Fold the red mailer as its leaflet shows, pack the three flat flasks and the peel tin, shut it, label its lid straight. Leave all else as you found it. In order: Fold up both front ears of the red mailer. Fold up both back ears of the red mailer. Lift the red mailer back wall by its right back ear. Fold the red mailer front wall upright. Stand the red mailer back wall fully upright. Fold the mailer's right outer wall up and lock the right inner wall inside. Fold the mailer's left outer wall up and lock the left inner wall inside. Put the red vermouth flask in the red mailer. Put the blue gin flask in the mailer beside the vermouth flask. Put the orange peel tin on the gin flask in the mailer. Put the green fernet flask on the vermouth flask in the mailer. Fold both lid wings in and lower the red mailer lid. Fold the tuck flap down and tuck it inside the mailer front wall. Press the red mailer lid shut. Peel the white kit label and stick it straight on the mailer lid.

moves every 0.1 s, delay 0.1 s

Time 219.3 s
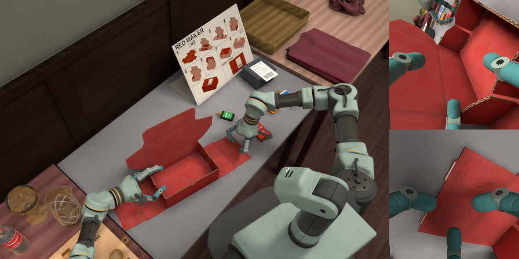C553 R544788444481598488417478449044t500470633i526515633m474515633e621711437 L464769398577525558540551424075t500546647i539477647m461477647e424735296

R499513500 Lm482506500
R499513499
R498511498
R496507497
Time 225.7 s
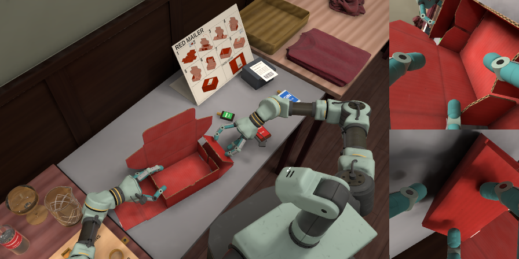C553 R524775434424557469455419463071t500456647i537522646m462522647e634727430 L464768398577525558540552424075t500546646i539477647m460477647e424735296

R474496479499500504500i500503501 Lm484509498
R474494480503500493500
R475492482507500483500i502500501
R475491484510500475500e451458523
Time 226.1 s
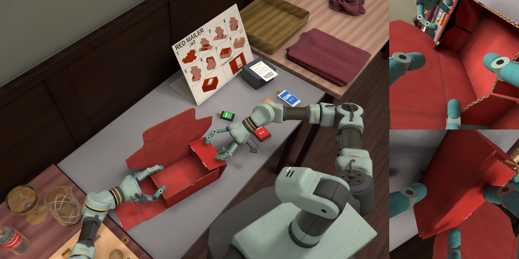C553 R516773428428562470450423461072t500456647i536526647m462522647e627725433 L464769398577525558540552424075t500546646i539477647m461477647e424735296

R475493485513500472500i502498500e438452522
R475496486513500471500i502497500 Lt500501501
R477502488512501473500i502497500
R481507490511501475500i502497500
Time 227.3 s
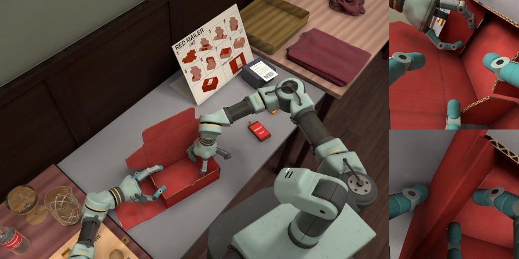C553 R504786422490599496416490447054t500459646i528517644m473516643e575704436 L464769398577525558540552424075t500546646i539477647m461477646e424736296

R500502498500499500500t500501500i506502501m494503501
Rt500501500i505502501
Rt500500501m496502500
Ri503501500
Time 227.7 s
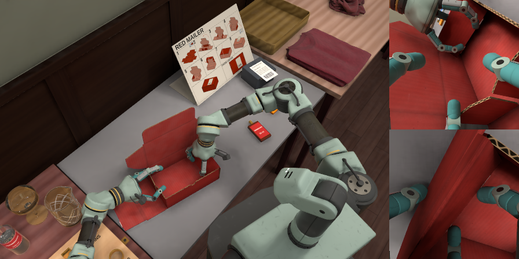C553 R504786422491600497416490447063t500457646i533520645m467519644e575704436 L464769398577525558540552424075t500545646i539477647m461477646e424736296

R501502499t500507499i495496499m505497499
R503504501t500515496i485490495m515491495
R504505502499500502500t500523493i476485490m524486490
R505505502498500505500t500521494i478487490m520488491 Lt500501501
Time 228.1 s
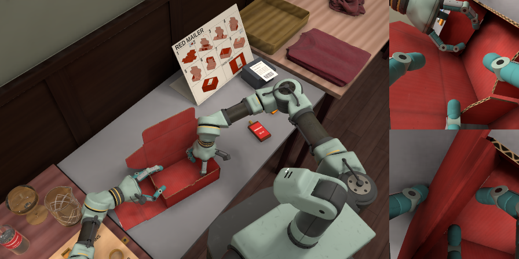C553 R505787422490599497416490447042t500463645i522514642m479513640e576705436 L464769398577525558540552424075t500546646i539477647m461477646e424736296

R504505502497500507500t500518493i488492492m511493493 Lm484509500
R503506501496500508500t500521486i488491480m512491481
R503506501496500508500t500522478i490491482m511491483
R503503501496500508500i493492487m508492487
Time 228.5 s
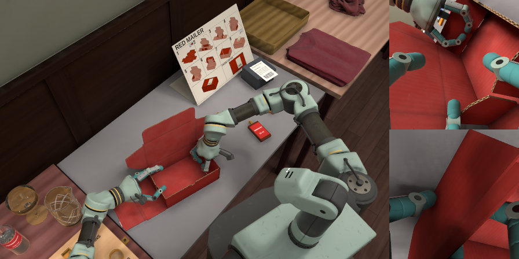C553 R507789423482598493417481448017t500472638i508508628m492508628e583709438 L464769398577525558540552424075t500546647i539477647m460477647e424736296

R503499502497500508500t500516485i498495495m503494495
R503496502497500507500t500512491
R504496503497500506500t500512494i498496498 Lt500501500m484509498
R505496503498500505500t500511495
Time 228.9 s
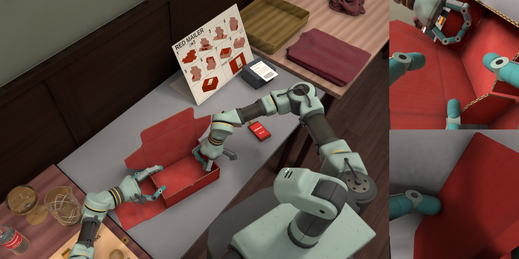C553 R507789423473596489419472448016t500476632i508509626m492508626e590711439 L464769398577525558540552425075t500545647i539477647m461477647e424736296

R506497503498500504500t500512493i497495497
Rt500518491i492491494m509490494
R505499502
Lt500502500
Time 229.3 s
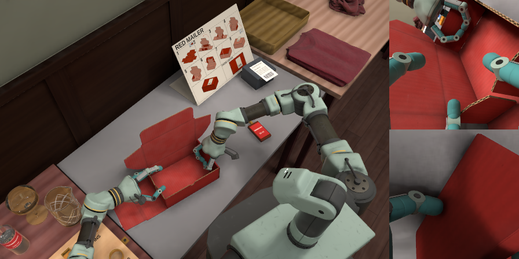C553 R508789424471595488420469449014t500479633i507510628m493510628e593712439 L464769398577525558540552424075t500545647i539477647m461477647e424736296

Lt500502499
hold
hold
R502503501 Lm484509498
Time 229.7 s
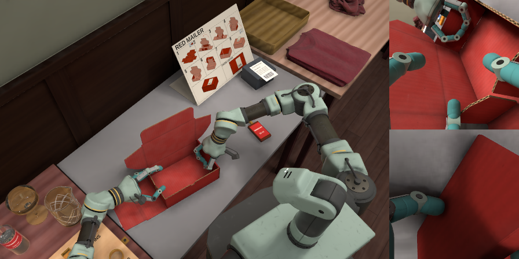C553 R508789424471595488420469449013t500480633i507510628m493510629e593712439 L464769398577525558540552424074t500545646i539477647m461477647e424736296

R502508501
R502512501
R502513501 Lt500502501
R502517500
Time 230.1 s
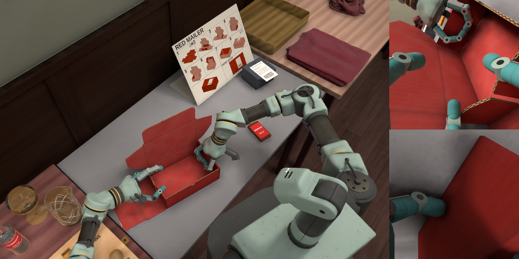C553 R509791424471595489420469449010t500481631i507508627m494508627e593714439 L464769398577525558540552425075t500545646i539477647m460477646e424736296

R502519500 Lm484509499
R501520500
R501521500t500512495i493493495 Lm485510500
R501521500
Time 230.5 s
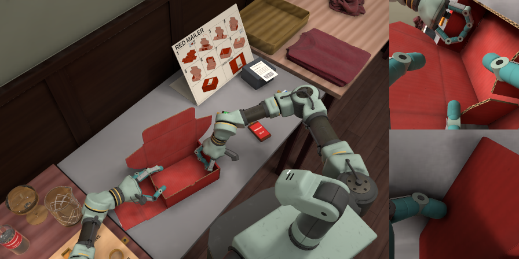C553 R509792424472596490419471449008t500482629i507507626m494506627e591714439 L464768398577525558540553425076t500545647i539477647m459476647e424736296

R501519500
R501514499 Lt500503500m487511499
R501507499e507504500
R501502499
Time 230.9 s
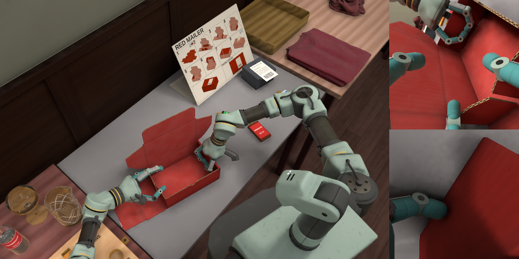C553 R509792424473596490419471449008t500482629i507507627m494506627e591714439 L464768398577525558540552425076t500546647i539477647m460477647e424736296

R501498499 Lm487511499
R500498499
hold
Lm486511498
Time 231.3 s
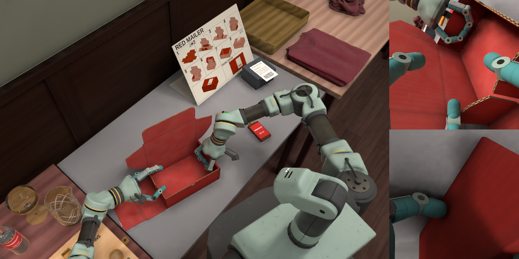C553 R509791424472595489419471449008t500482631i507506627m494506628e591713439 L464768398577525558540552424075t500546647i539477647m461477647e424736296

Lt500501500
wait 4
R501504500 Lt500500501
R501511500
R501517500 Lm486511499
R501522500 Lm486511499
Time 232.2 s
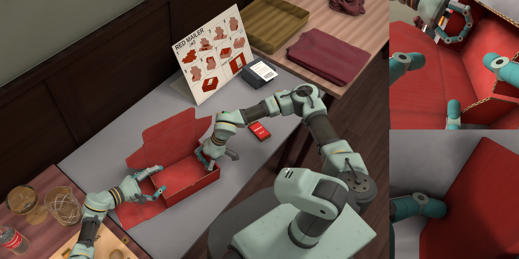C553 R509791424472595490419471449008t500482630i507507627m494506628e592713439 L464768398577525558540552425075t500545647i539477647m460477647e424736296

R501524500 Lt500501500
R501526500
Lm488512499
hold
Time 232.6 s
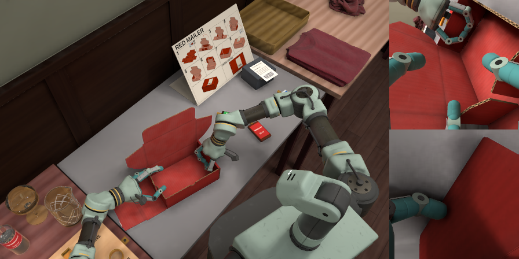C553 R509792424473596490419471449008t500482628i507507627m494506627e591714439 L464768398577525558540553425076t500545647i539477647m459476647e424736297

R501519499 Lt500502499
R501509499 Lm489513499
R501503499
R501498499 Lt500502500
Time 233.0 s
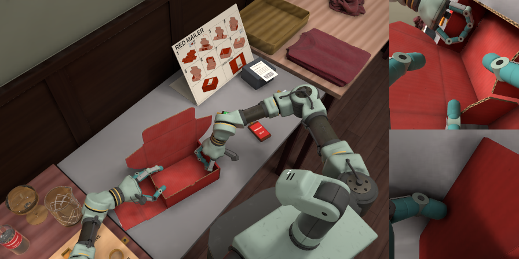C553 R509792424473596490419472449008t500482629i507507627m494506628e591713439 L464769398577525558540552425075t500545646i539477647m461477647e424736296

R501497499 Lt500502500m488512498
hold
Lm486511498
hold
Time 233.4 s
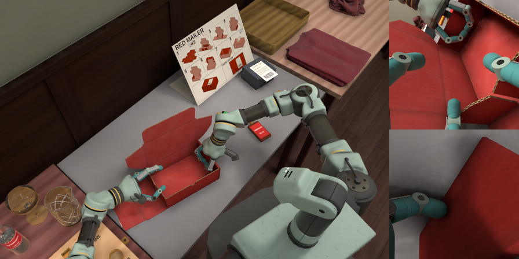C553 R509791424473596490419471449008t500482630i507506628m494506628e592713439 L464769398577525558540552424074t500546646i539477647m462478646e424736296

Lt500502501m486511499
hold
Lm486511499
hold
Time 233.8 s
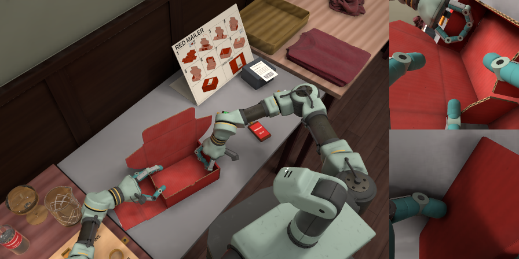C553 R509791424472596490419471449008t500482630i507506628m494506628e592713439 L464769398577525558540552424074t500546647i539477647m461478646e424736296

R501498499 Lm486511499
Lm485511499
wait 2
Rt500508496i495495496m505495495 Lm485510499
R500497498498499504500t500502499i499499499m501499499
R499496497497499507500t500499500i501500500m499500500
R498495497495499510500t500498500i502501500m498501500
R499493497494499513500t500498499i503502500m497502500 Lt500501500
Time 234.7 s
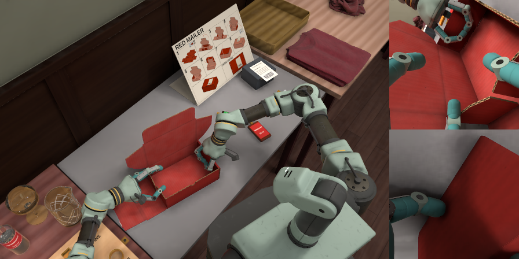C553 R508790424467594487421465449012t500478632i508507628m493507629e595715439 L464769398577525558540552424074t500546647i539477647m461478646e424735296

R499492497493499515500t500497499i507504500m493504500
R500490498493500517500t500490501i518508503m481509502 Lm484510500
R501488498492500517500t500486508i530513513m470514512
R502485500492500518500t500475514i533514517m467515516e530512496 Lt500502500
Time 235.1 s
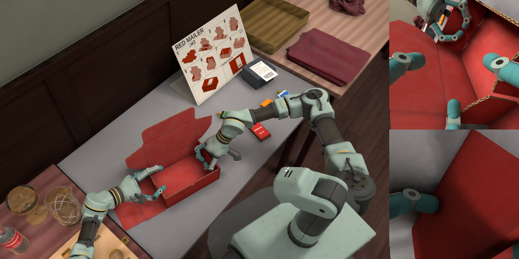C553 R507786423449584480430446453043t500467635i523515633m477515633e605720438 L464769398577525558540552424075t500545647i539477647m461477647e424736296

R504484500492500518500t500487512i528512513m481509512e531514494
R506483501492500519500t500497506i522510508m495503507
R507483501492500519500t500505501i507503503m504498502 Lm485510498
R508484502492500520500i492496501
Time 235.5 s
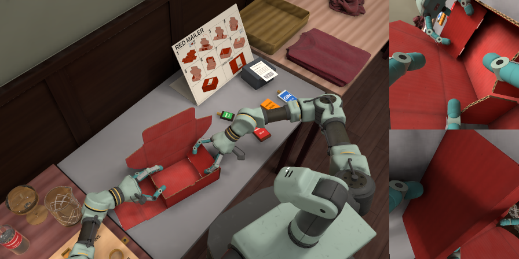C553 R508781423433570473443429458086t500455647i552529647m458524646e618726435 L464769398577525558540552424075t500545647i539477647m461477648e424735296

R508487502492500520500t500500499i485493499
R507492502492500520500t500500499m511494499
R506496502492500519500t500503500i492497499
R504500502494500515500t500500501i497499499m499501500
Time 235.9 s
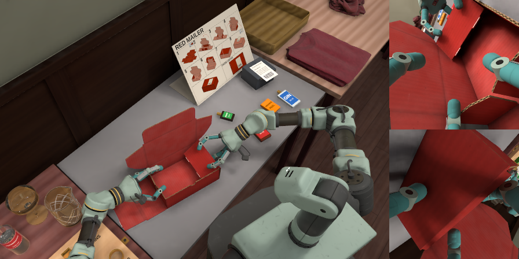C553 R511776424419548467463413466070t500456646i540523647m465520646e627736429 L464769398577525558540552424074t500545647i539477647m461477647e424735296

R502502502496500511500
R500505503496500509500
R499508504496500509500t500499500
R498509503497500508500
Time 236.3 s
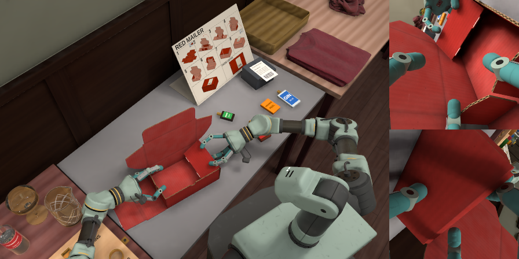C553 R512777425412533465476407472071t500457647i538523646m463522646e629745424 L464769398577525558540552424074t500545647i539477647m461477647e424735296

R497510501498500505500t500499500
R496511499i498495500
R495513497500499499500i497493500 Lm485510498
R495515496502499497500t500497501i495491501
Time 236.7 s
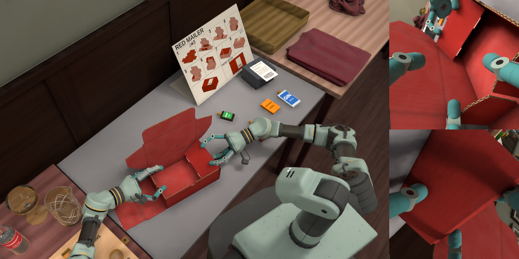C553 R512779426411528465481405474077t500457646i540531646m462525646e628749422 L464768398577525558540552424075t500545647i539477647m460477647e424735296

R495516496502499496500i495489501m500496501 Lt500503500
R493517495503499494500i494485501
R492517494504499492500i494482500
R491516493505499490500i494478500m502492500 Lm486511499
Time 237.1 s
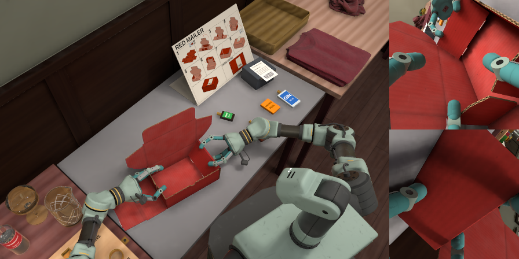C553 R511781426413533464476407473081t500456646i539537646m461529647e626746424 L464768398577525558540552424075t500545646i539477647m460477646e424736296

R490516492506500488500i494475500m503491500
R490517491507500487500i494473500m503490499 Lm487511499
R492516492508500487500i495472499m503489499
R494514493508499488500i496472499m502489499
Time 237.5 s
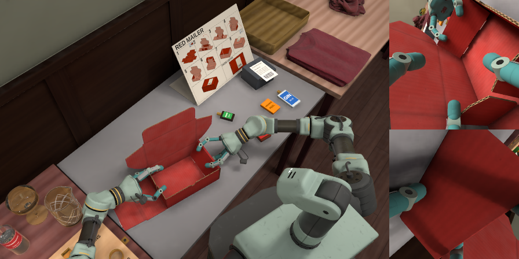C553 R509783425419548467462413468077t500455646i536534646m462525647e622737430 L464768398577525558540552424075t500545646i539477647m460477646e424736297

R496513494507499488500t500499501i496473499 Lm487511499
R498512495506499490500i497475499m501492500
R499511496505499493500i499476499
Rt500500501i500479498m501497500
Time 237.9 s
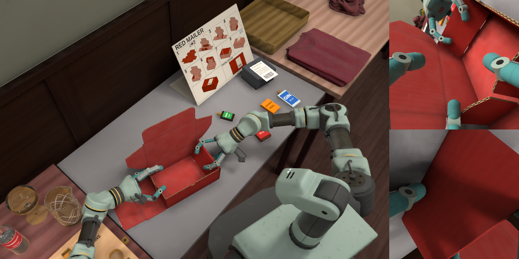C553 R507784424428563470449423462068t500455647i535520646m463517646e617729434 L464768398577525558540552424075t500545646i539477647m461477646e424736296

Ri500482499m500498500
R502511497i500485499m499500500
Rt500502500i500486499
Ri500486499m498501500
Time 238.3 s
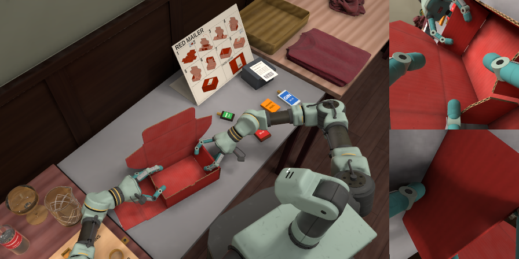C553 R507784424430565471446425462069t500455647i537516646m462517646e616728435 L464768398577525558540552424075t500545646i539477647m461477646e424736296

R502511497502499501500t500501500i496495495m499504500
R502510495505499496500i490497486m500505500
R501510494507498490500i491498487
R499509493508498486500t500498500i492496491m500502500
R497508494508499484500i491495497e469477508
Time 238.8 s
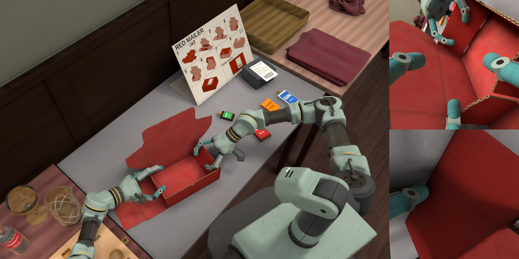C553 R507786424438574474439434457061t500460646i528516634m462521646e612723437 L464769398577525558540552424074t500546646i539477647m461478647e424735296

R497508495508500484500i491495499
R498508496507500484500i489493499
R501506498506500485500i489493499 Lm485510500
R503504500506500486500t500499500i497498498m505497499
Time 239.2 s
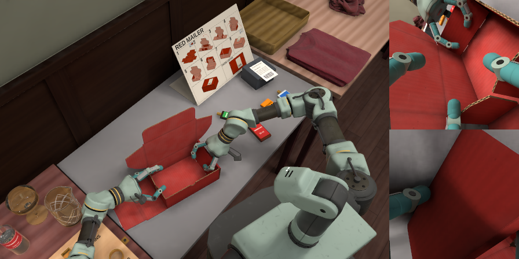C553 R506788423454587481428451451052t500461645i517510633m462521646e600715439 L464769398577525558540552424074t500546646i539477647m461478647e424735296

R504503501505501488500t500501500i499499497m508496499
R505501503505501489500t500503498i499499497m509495497 Lm485510499
R505499503504501492500t500504498i498497498m508496497
R505497503503500494500t500504498i497497498m506497497 Lm485510498
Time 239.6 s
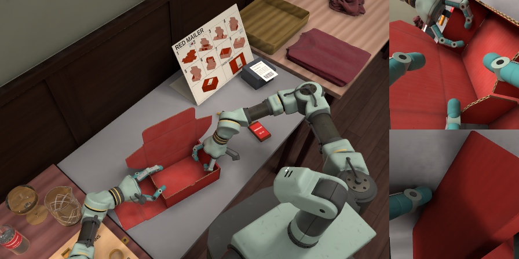C553 R508789423467593487421465449042t500464644i515510631m471517644e594710439 L464769398577525558540552424075t500546646i539477647m461477647e424735296

Rt500503498
R502498502t500505496i495496497m505497496 Lt500502501
Rt500505495i494495496m505497495
R501499501t500505495i493495496m505497494
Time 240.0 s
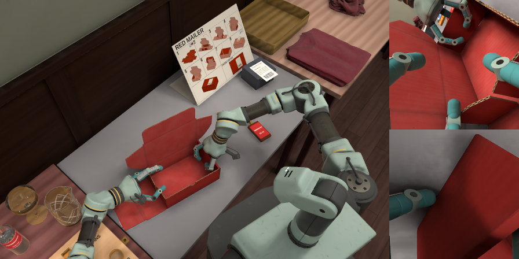C553 R509788424470594488420468449032t500470640i512508630m477513640e593709439 L464769398577525558540552424075t500546647i539477647m461477647e424735296

R501499499t500504495i493495496m505497494 L501499500500500500500
Rt500505494i489493495m507496488
Rt500515490i490493496m513492488 Lt500502500
R501499500i485490495m511493492 Lm488507499
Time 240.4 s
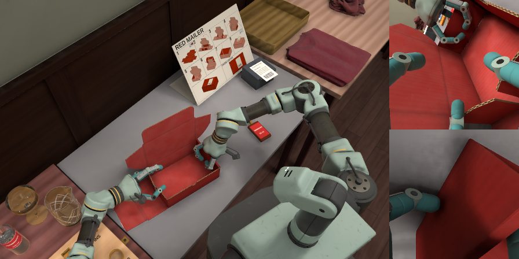C553 R509788424470594488420468449013t500477633i503503627m486508628e593709439 L464767398577525558540553425076t500547647i539477647m457482647e424735296

Ri487491495m507496497
Rt500510495m504498499 Lt500500499m490504499
Rt500512493i487490490m507497496 Lm491503499
Rt500513493i486489488m509496495 Lt500499499m492502499
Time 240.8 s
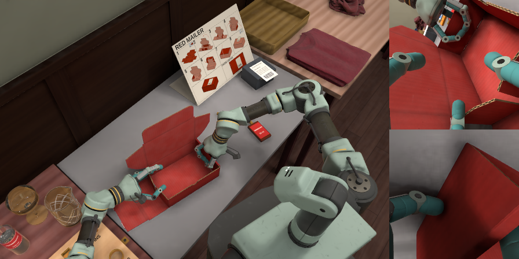C553 R509788424470595488420468449008t500479633i500502630m488506629e593709439 L464767398577525558540553425077t500547646i539477647m456482647e424735296

Ri485488486m510496494 Lm493502499
Rt500514492i485488485m510495493 Lm492504499
L501504499498500499500m493503499
R499500500 L502508497496500498500
Rt500513493m510496493 L503512496494500498500t500500501m494502500
R498500501m509496494 L503512496495500498500t500500501m494502500
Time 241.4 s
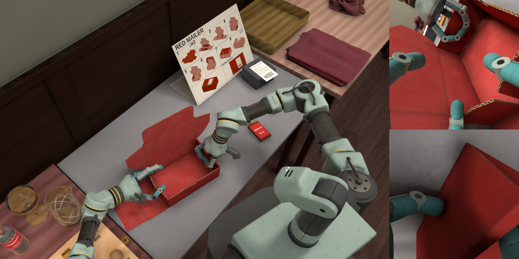C553 R509788424470595488421468448008t500479633i499502631m488505629e593709439 L464768398577525558540551424074t500543646i539477647m459478646e424735296

Ri486489485m509497494 Lt500502501m493503500
Rt500512494i486489486 Lt500505501
Ri487489486m508497495 Lt500507501m491506501
Rt500511495 Lt500508501m491507501
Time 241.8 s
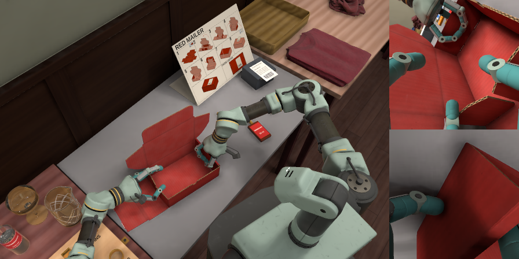C553 R509788424470595488420468448008t500479633i499502631m488505629e592709439 L464769398578526558541550423072t500540646i539477647m462475646e424735296

R499502499m507497495 Lt500509501
R499506499 Lt500509500m490508500
R499511499 Lt500510500
R499516499i487488485 Lt500511500m490509499
